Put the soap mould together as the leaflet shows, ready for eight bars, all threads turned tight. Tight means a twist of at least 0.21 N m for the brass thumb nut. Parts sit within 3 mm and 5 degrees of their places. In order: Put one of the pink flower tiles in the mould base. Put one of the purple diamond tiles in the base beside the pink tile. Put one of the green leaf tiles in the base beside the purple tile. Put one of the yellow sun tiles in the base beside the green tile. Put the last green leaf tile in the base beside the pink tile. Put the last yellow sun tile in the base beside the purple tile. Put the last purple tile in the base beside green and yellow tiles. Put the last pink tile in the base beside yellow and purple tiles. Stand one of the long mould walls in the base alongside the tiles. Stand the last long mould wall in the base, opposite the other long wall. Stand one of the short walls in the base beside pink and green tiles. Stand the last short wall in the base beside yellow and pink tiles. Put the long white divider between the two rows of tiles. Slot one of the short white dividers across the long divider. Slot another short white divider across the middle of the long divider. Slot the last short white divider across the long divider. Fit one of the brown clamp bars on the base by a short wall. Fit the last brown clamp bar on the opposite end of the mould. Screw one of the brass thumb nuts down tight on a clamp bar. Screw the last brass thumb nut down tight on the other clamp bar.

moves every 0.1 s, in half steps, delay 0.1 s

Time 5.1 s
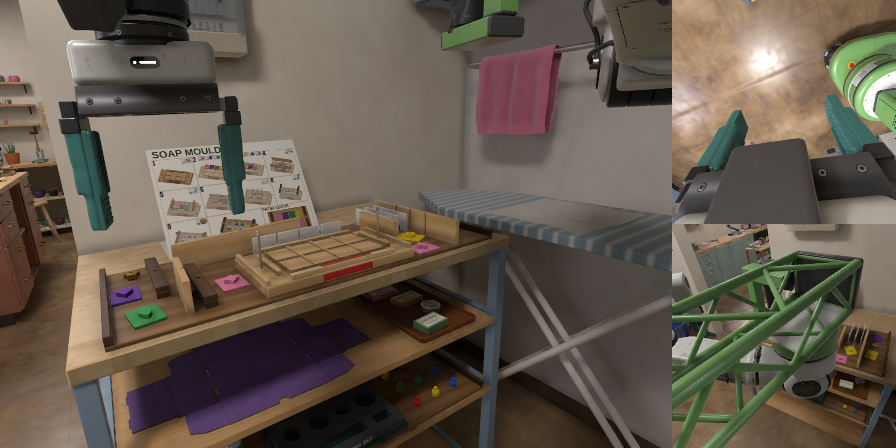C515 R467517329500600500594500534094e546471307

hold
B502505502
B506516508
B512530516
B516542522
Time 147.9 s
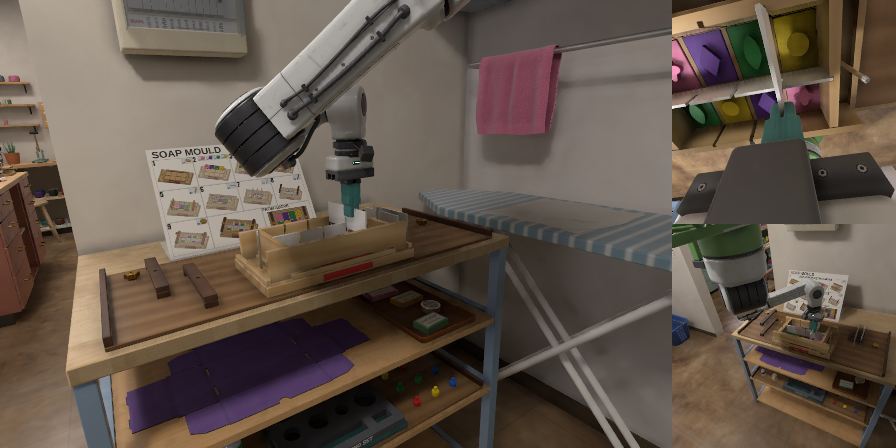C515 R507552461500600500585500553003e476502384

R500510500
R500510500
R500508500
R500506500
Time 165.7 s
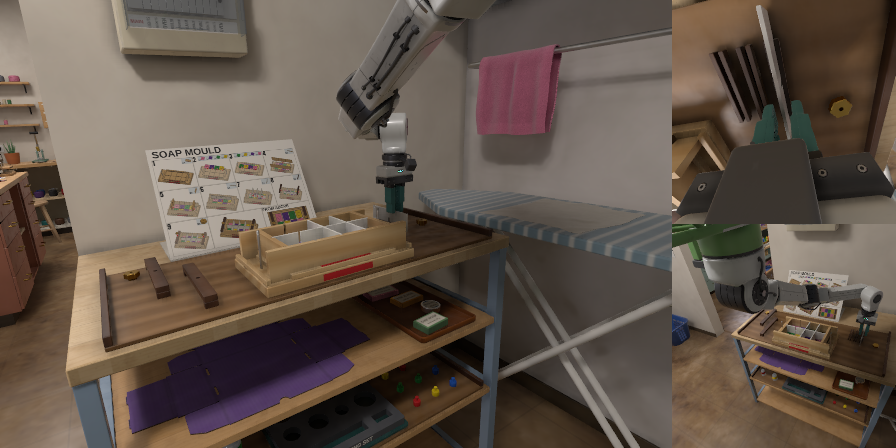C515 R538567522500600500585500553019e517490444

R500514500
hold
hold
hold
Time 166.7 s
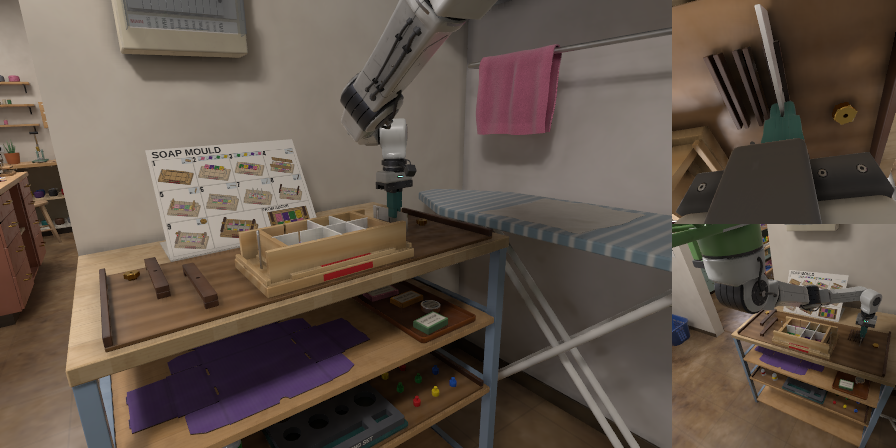C515 R538569522500600500585500553003e518491444

R500452500
R497446495
R485440483
R473438466e439492473
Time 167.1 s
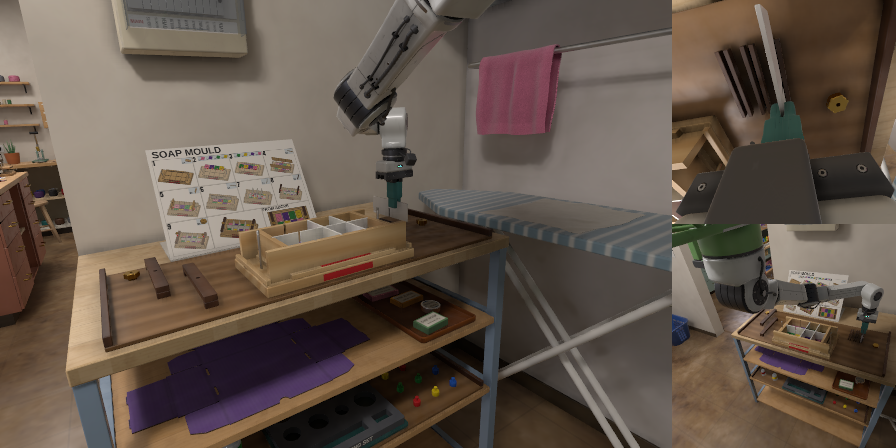C515 R538559522500600500585500553003e512489442

R456438443
R443438423
R431444406
R425450400e413510412
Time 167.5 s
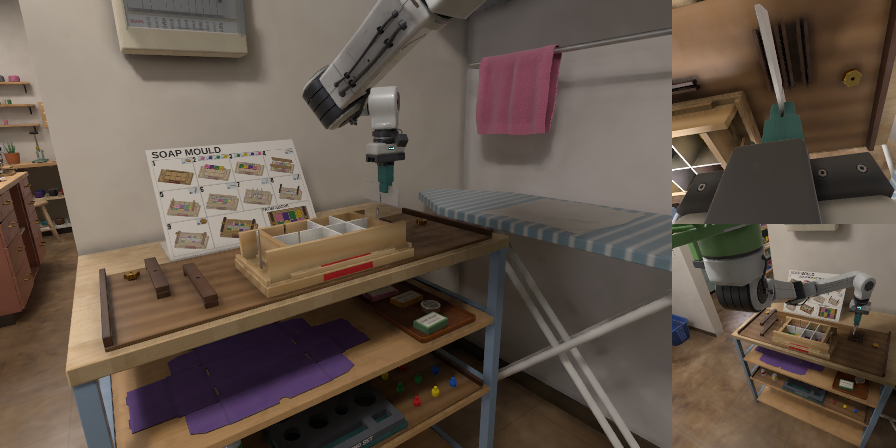C515 R528546509500600501585500553003e494491430

R424462396e422510406
R424474396499500498500e432514399
R423488395503500492500e441528382
R418500394508500488500e452538362
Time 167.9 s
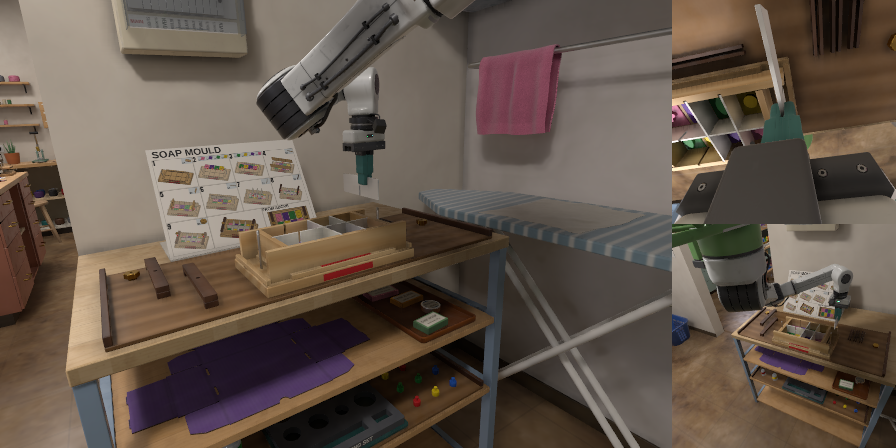C515 R512539488501600502585498553003e479494408

R418510393510500484500e466542350
R418514393511500482500e483540347
R418518394511500482500e497538350
R421520395512500483500e512534358
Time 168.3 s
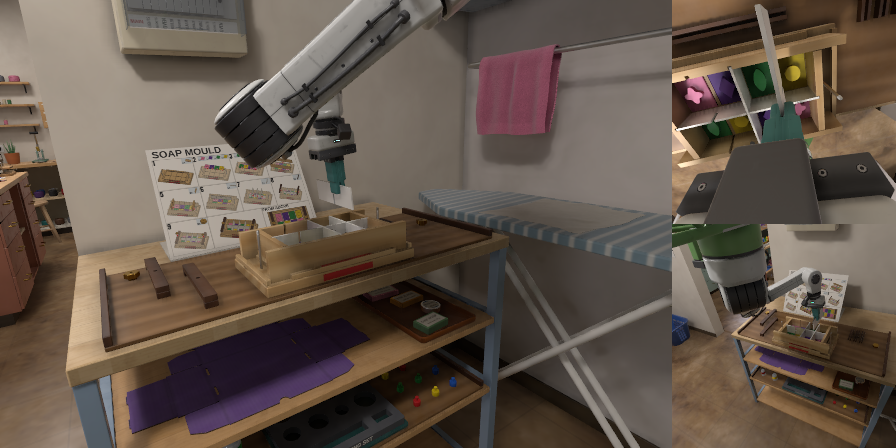C515 R495541465512599510584484552003e475502376

R428522406512500483500e522528375
R439520420512500483500e525522401
R457514445509500487500
R474508468507502490500
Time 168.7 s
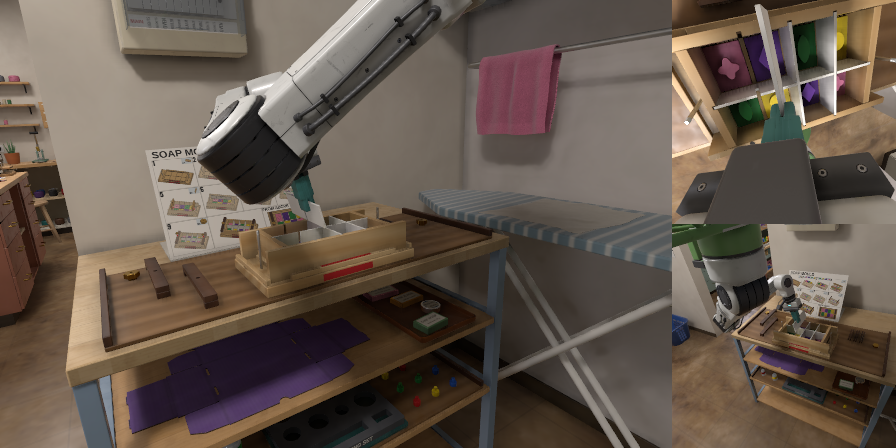C515 R481545447524595519581470550003e480508355

R489504485504502494500
R494504492
hold
hold
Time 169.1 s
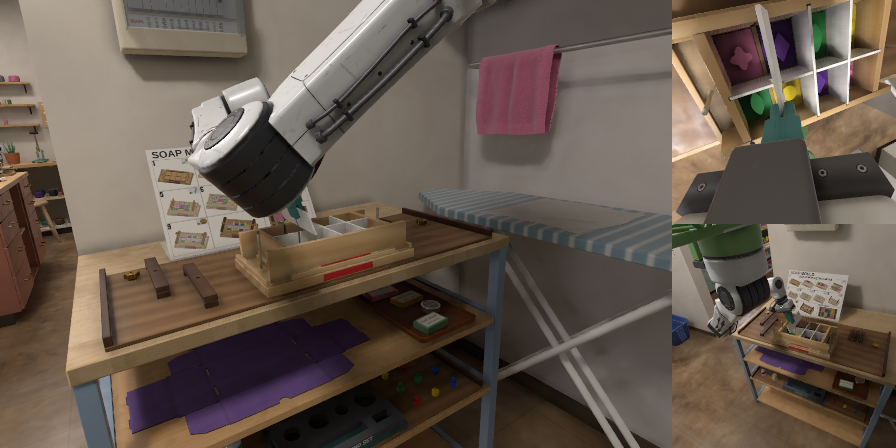C515 R479546444528594521580465548003e481508352

hold
R500504500
R500510500
R500512500500498500500
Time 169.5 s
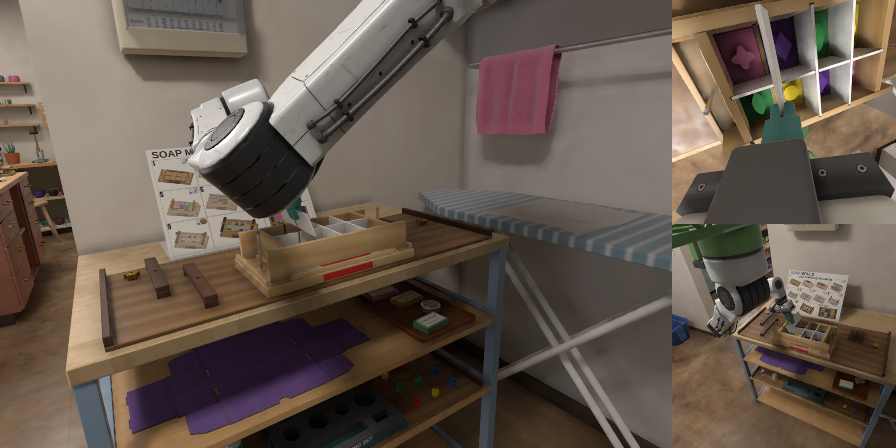C515 R479547444528594521580466549003e481509352

R500510500
R502506499
R503502497497500499500
R504504498495500498500
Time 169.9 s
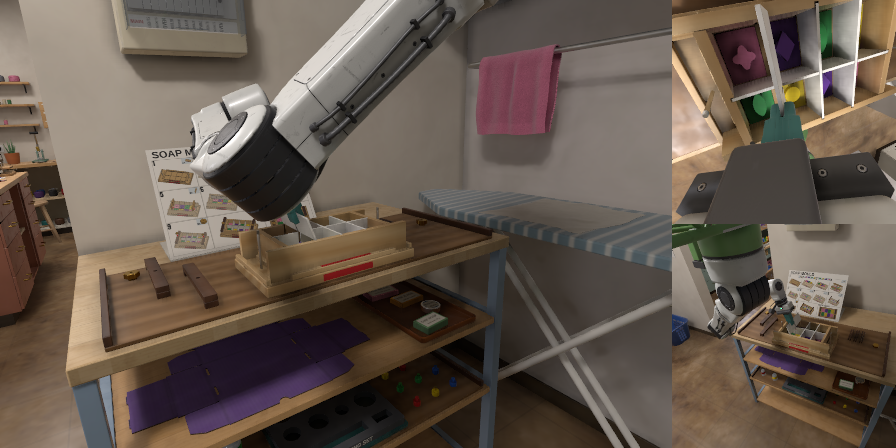C515 R479548443528594520580466549003e482509352

R500504500495500498500
R499504503495500503500
R499502503495500509500
R503500503489500518500
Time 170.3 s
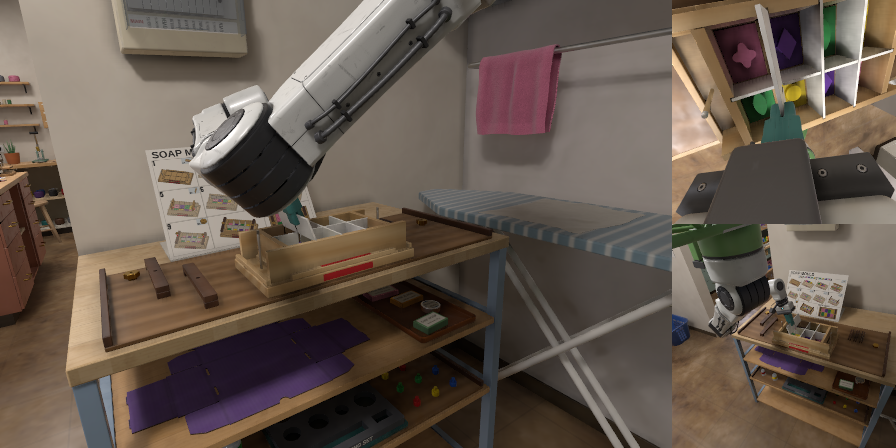C515 R479549444526595517580469551003e480508354

R506500504484500527500
R509500505480500533500
R510500507481500531500
R507500506486500522500
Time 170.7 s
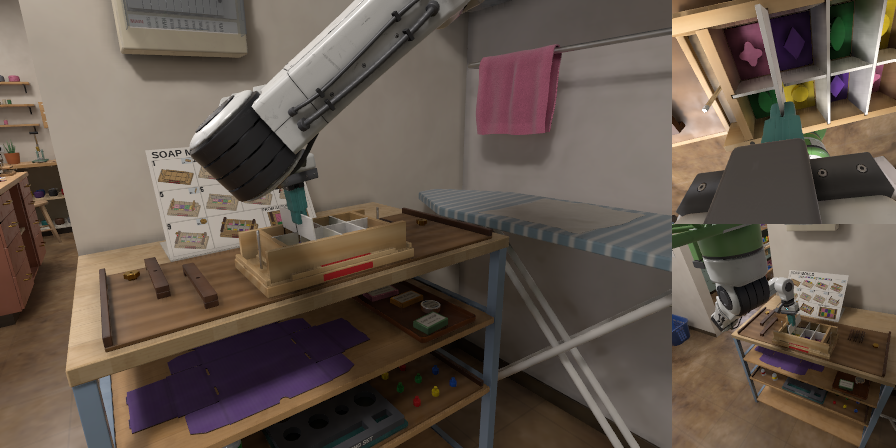C515 R480549445505600504584493553003e476504361

R503500503492500512500
hold
hold
hold
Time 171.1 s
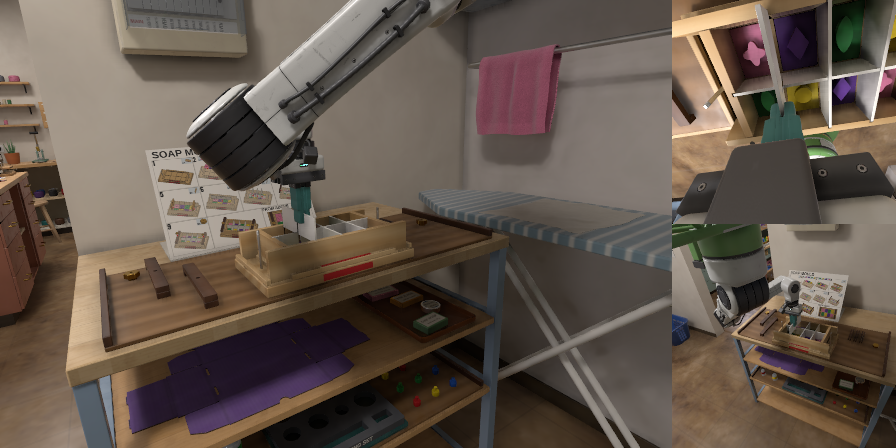C515 R481550445500600501585500553003e475503363

R502502499
R502506499
R502510499
R502512499
R502512499
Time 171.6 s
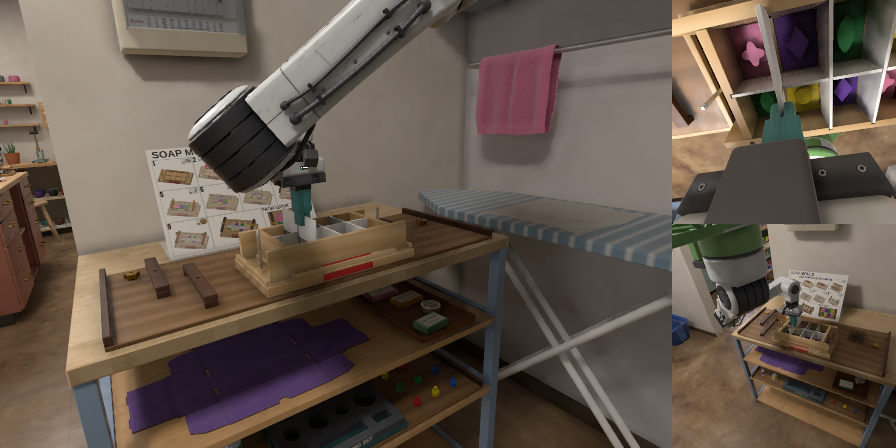C515 R481551445500600500585500553003e476504363

R502510499
R500510500
R500510500
R500510500
